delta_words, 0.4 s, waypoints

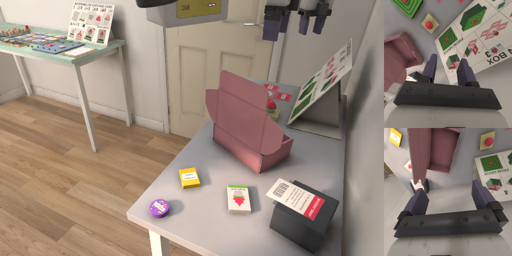R 229 167 744, 0 100 0, 49 0 87, 94. L 421 213 970, 0 100 0, 99 -1 17, 45. Base. Camera 1352, 0 54 84, 100 0 0

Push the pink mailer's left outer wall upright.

R left 51 down 47 near 89 ccw 26 L left 51 down 75 near 117 cw 23 close 9 B500500500
